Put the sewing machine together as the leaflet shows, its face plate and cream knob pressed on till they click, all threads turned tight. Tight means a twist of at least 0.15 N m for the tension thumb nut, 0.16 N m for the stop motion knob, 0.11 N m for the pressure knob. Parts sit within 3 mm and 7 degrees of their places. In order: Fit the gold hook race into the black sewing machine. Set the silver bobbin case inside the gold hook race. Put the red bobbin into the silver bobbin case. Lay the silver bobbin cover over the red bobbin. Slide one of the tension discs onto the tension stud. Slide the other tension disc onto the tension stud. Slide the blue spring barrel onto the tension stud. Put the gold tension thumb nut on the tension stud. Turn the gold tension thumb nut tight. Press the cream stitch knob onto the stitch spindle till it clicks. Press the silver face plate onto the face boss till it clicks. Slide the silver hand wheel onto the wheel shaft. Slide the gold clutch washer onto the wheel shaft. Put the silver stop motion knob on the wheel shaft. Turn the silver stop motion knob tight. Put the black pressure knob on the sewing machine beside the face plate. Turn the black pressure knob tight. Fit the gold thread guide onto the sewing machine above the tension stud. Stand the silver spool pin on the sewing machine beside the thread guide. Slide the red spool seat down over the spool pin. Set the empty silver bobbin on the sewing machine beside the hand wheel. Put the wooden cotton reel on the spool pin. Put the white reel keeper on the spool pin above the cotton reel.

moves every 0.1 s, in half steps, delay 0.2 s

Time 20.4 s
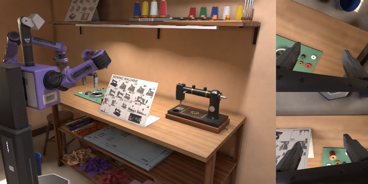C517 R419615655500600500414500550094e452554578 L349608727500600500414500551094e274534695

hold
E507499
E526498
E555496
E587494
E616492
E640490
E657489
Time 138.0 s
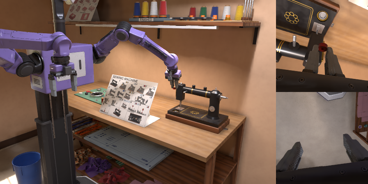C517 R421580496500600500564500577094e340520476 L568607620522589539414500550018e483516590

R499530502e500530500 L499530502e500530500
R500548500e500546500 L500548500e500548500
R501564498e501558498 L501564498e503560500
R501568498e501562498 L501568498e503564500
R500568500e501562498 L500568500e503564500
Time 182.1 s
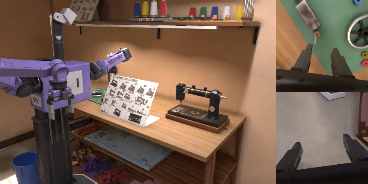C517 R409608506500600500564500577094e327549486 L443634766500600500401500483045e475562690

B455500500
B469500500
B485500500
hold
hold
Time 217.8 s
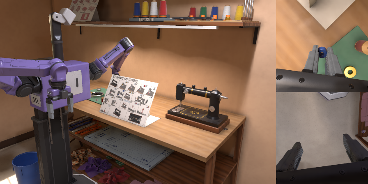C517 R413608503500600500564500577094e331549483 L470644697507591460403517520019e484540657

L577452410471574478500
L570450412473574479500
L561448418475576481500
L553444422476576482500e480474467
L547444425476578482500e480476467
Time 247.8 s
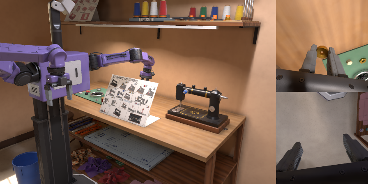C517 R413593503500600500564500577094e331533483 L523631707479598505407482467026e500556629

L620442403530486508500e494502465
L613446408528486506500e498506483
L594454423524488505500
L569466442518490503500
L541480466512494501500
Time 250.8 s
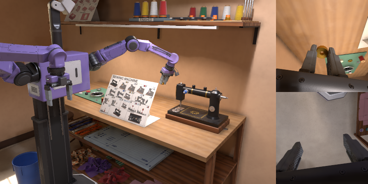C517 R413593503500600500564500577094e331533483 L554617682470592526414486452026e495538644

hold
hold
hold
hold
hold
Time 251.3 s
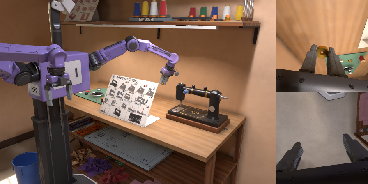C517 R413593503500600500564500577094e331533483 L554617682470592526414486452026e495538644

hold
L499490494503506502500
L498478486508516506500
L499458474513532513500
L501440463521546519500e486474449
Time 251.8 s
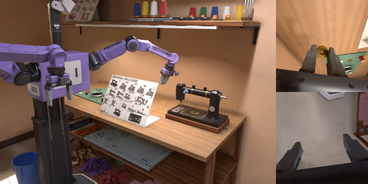C517 R413593503500600500564500577094e331533483 L554616682470592527413486453026e495537643

L504428452525556524500
L507424448529560528500
L510426445531562529500
L514432443531564532500
L518438441533564533500
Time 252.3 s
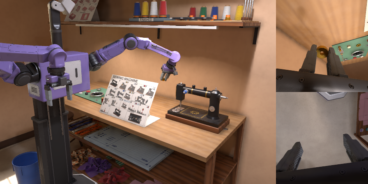C517 R413593503500600500564500577094e331534483 L554605674471582549404479480026e492532632

L523444437533562533500
L526450434533562536500
L527458432533560536500
L529466429535560537500
L532474426535560537500
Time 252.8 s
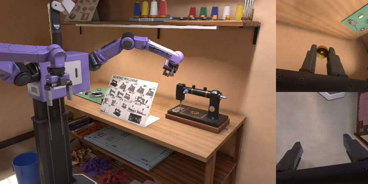C517 R413593503500600500564500577094e331534483 L558593662482563576410458513026e488532617

L534484423536558538500e485520443
L535492418536558538500e486524446
L535500416538556536500e487528447
L535508411538556536500
L533518407539554538500
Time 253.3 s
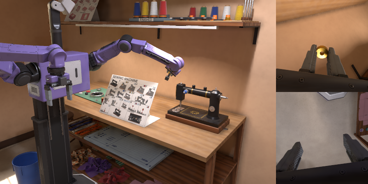C517 R413593503500600500564500577094e331534483 L565589646505538592437430533026e486536606

L533528404539554538500
L531538400540554536500
L528548398543554536500
L525558395543552536500
L520568395544552534500
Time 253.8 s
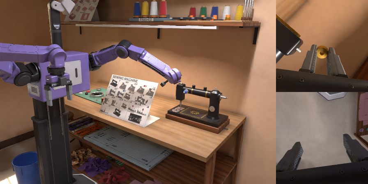C517 R413593503500600500564500577094e331534483 L572594627532517593468409528026e483545595

L516576394543550533500e486562462
L512580399540548530500
L507570415533538526500
L503554437525528517500
L501532463514518511500
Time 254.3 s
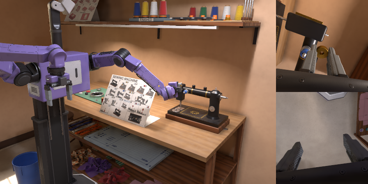C517 R413593503500600500564500577094e331534483 L575607609557503582493401509026e480557588

L499516482
hold
hold
hold
hold
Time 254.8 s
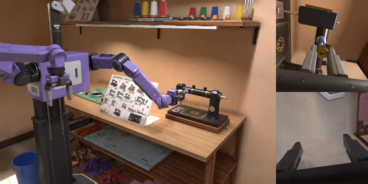C517 R413593503500600500564500577094e331534483 L575613603565500576500400500026e479560586

hold
hold
hold
L505500506501500498500
L510500513
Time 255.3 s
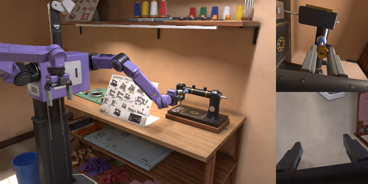C517 R413593503500600500564500577094e331534483 L575613603565501576500400500026e479560586

L517502521
L522502524
L520502523
L515500517
L507500510
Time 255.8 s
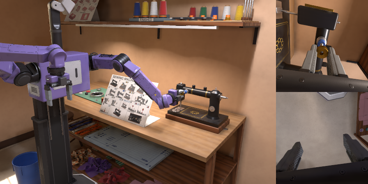C517 R413593503500600500564500577094e331534483 L577613605565500576500400500026e481561588

hold
hold
hold
hold
hold
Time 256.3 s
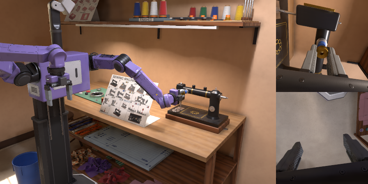C517 R413593503500600500564500577094e331534483 L579613607565500576500400500026e481561588

hold
hold
hold
hold
hold
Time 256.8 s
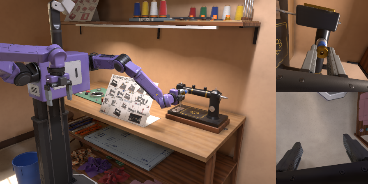C517 R413593503500600500564500577094e331534483 L579613607565500576500400500026e481561588

L502498501
L503498502
L504498505
L505500506
L507500508
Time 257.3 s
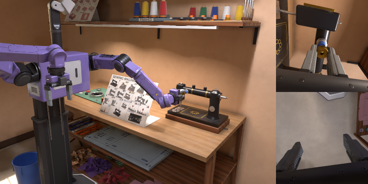C517 R413593503500600500564500577094e331534483 L579613607565500576500400500026e481561588

L507500508
L507500508
L507500508
L507498508
L507498508
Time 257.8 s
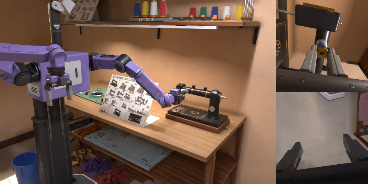C517 R413593503500600500564500577094e331534483 L580613609565500576500400500026e482562589

L507498508
hold
L502498504
hold
hold
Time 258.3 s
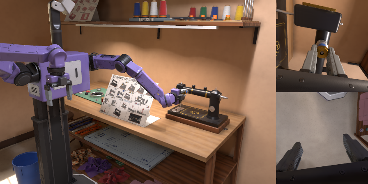C517 R413593503500600500564500577094e331534483 L581613610565500576500400500025e483562590

hold
hold
hold
hold
hold
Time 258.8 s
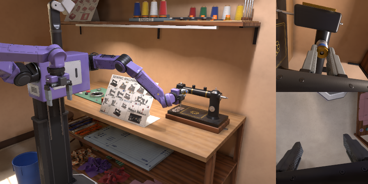C517 R413593503500600500564500577094e331534483 L581613610565500576500400500025e483562590

hold
hold
hold
hold
L502498504515500517500
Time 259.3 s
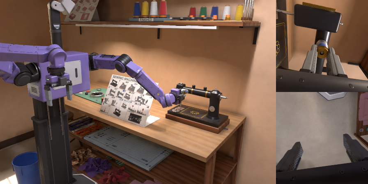C517 R413593503500600500564500577094e331534483 L581613610565500576500400500025e483562590

L505500504532500537500
L504500505556500565500e515496517
L504500505574500587500
L504500505588500603500
L504500505593500612500
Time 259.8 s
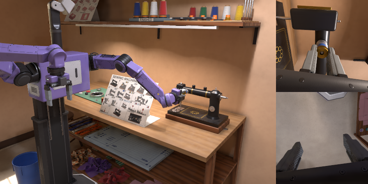C517 R412593503500600500564500577094e331534483 L581613610565500576520404483025e484561591

L504500505596500614500e519494522
L504500505598500616500
L504500505598500616500
L504500505596500614500e519494527
L504500505596500614500
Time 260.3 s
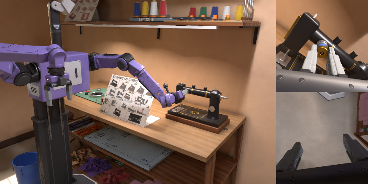C517 R412593503500600500564500577094e331534483 L581613610565500576574476437025e487560595

L504500505596500614500
L504500505598500616500
L504500505597500617500
L504500505598500616500e513496523
L504500505598498616500
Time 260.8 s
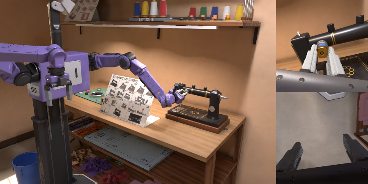C517 R412593503500600500564500577094e331534483 L581613610565500576560561449025e489559599

L504500505596498614500
L504498505595498616500
L504498505597500617500e515498524
L504498505595500613500
L504498505583500599500
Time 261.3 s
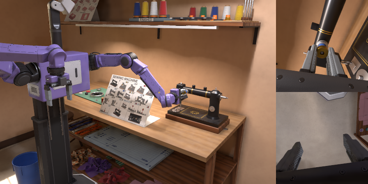C517 R412593503500600500564500577094e331533483 L581613610564500576494600506025e491559602

L504498505565500580500
L504498505543500553500
hold
hold
hold
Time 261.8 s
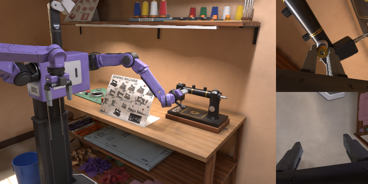C517 R412593503500600500564500577094e331533483 L581613610565500576444568547025e493559604

hold
hold
hold
L502500504500500500512
L500500503498500496500
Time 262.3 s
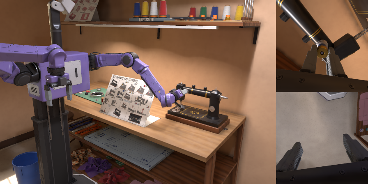C517 R412593503500600500564500577094e331533483 L581613610565500576442565549025e493559604

L500500500487500485500
L500500497471500465500
L500500497449500438500e496502495
L498500499429500415500
L500500500416500400500
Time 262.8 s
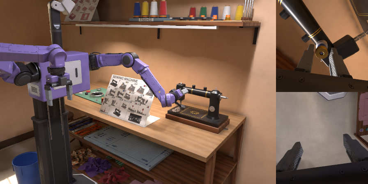C517 R413593503500600500564500577094e331533483 L582613611565500576449575543037e492559604

L500500500410500393500
L500500500407500391500e491500483
L498500499407500391500
L498500499407500391500
L500500500408500389500e491502488
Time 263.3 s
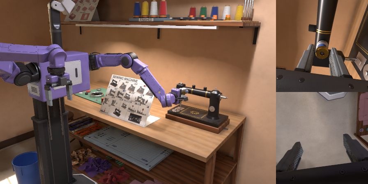C517 R413593503500600500564500577094e331533483 L582613610565500576511599491037e491559601

L500500500407500388500
L499500502407498388500
L500500500406500390500
L500498500408500389500
L500500500408500389500e489506484
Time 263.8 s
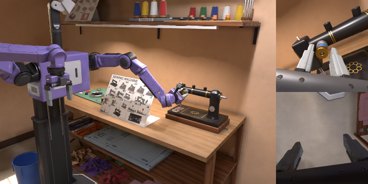C517 R413593503500600500564500577094e331533483 L582613610565500576571536440037e488559597

L498500499408500389500
L500500500407500391500
L500500500407500391500
L500498500406500390500
L500498500407500388500e488508483
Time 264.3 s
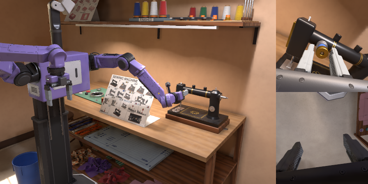C517 R413593503500600500564500577094e331534483 L582613610565500576563444446037e486560594

L500498500407500388500
L500500500408500389500
L500500500407500391500
L498500499407500391500
L498498499406500390500e486510482
